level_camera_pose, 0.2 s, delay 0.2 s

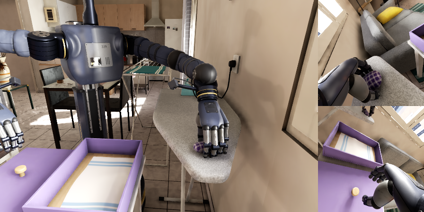R -466 305 517, 0 100 -1, 87 0 -50, 50, tips 15 14 124, 21 79 125, 4 79 125, -12 80 122, -27 82 109. L 133 297 476, -1 100 0, -7 0 100, 51, tips 15 -13 124, 21 -79 125, 4 -79 125, -12 -78 122, -28 -90 109. Base. Camera 1192, 0 33 94, 100 0 0
R384576379500600499587500450050t500500500i500500500m500500500r500500500l500500500 L533574369499600500493500600051t500500500i500500500m500500500r500500500l500500500 B500500500

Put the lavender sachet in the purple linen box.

R384576379500600499587500450051 L533574369499600500493500600034t501487499i500505500m500502499r500503500
